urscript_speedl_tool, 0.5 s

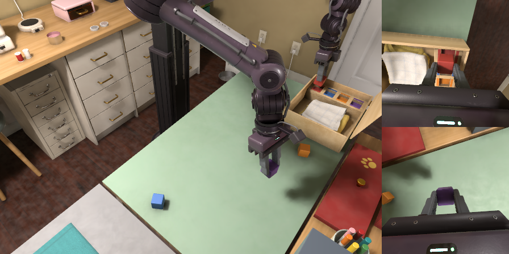R 213 612 443, 17 96 -22, -79 0 -61, 33. L 519 644 908, 11 99 -8, 64 -1 76, 33. Base. Camera 759, -1 72 70, 100 1 0

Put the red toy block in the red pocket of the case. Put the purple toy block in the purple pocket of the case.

speedl(in_tool([0.000, 0.000, 0.000, 0.00, 0.00, 0.00]), a=5) # right
rq_move(254) # right
speedl(in_tool([0.001, 0.011, 0.038, 0.00, 0.00, 0.00]), a=5) # left
rq_move(202) # left
set_base([0.000, 0.000, 0.000])
